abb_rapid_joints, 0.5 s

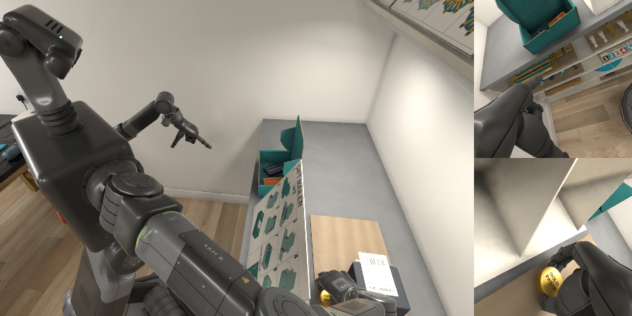R joints 59 87 -100 74 151 -51 -118, 313 -545 845, 12 -5 -99, 41 91 1, 43, tips 15 17 124, 24 75 125, 6 75 125, -10 40 61, -21 40 55. L joints 24 37 -21 120 51 -100 1, 379 208 953, -19 15 -97, -75 61 24, 94, tips 15 17 121, 27 -144 96, 5 -40 64, -10 -38 58, -21 -38 55. Torso joints 370. Base. Camera -47 -593 1606, 51 57 -64, 72 -69 -4
T_ROB_R: MoveAbsJ [59.2,86.9,-99.8,74.0,151.2,-50.5,-118.2], vmax, fine, tool0;
T_ROB_R: g_MoveTo 43.4;
T_ROB_R: Set_thumb [15.1,16.7,124.2];
T_ROB_R: Set_index [23.6,75.2,125.1];
T_ROB_R: Set_middle [6.2,75.1,125.0];
T_ROB_R: Set_ring [-9.6,40.1,60.9];
T_ROB_R: Set_little [-20.8,40.0,55.1];
T_ROB_L: MoveAbsJ [24.5,36.7,-20.7,120.5,50.5,-99.5,1.0], vmax, fine, tool0;
T_ROB_L: g_MoveTo 93.9;
T_ROB_L: Set_thumb [15.0,16.8,121.3];
T_ROB_L: Set_index [26.9,-144.4,96.1];
T_ROB_L: Set_middle [5.5,-39.8,64.0];
T_ROB_L: Set_ring [-9.9,-37.7,58.4];
T_ROB_L: Set_little [-21.1,-37.5,54.7];
Set_torso [370.1];
Set_base [0.0,0.0,0.0];

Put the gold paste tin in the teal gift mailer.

T_ROB_R: MoveAbsJ [60.6,88.8,-98.3,76.0,148.3,-51.7,-115.1], vmax, fine, tool0;
T_ROB_R: g_MoveTo 29.0;
T_ROB_R: Set_thumb [15.3,29.2,122.3];
T_ROB_R: Set_index [22.8,68.6,124.2];
T_ROB_R: Set_middle [6.1,67.7,123.2];
T_ROB_R: Set_ring [-9.5,41.0,57.6];
T_ROB_R: Set_little [-20.9,40.4,52.7];
T_ROB_L: g_MoveTo 94.0;
T_ROB_L: Set_thumb [15.0,16.8,121.5];
T_ROB_L: Set_index [27.1,-145.8,93.9];
T_ROB_L: Set_middle [5.5,-39.3,64.6];
T_ROB_L: Set_ring [-10.0,-37.1,59.1];
T_ROB_L: Set_little [-20.3,-37.1,55.1];
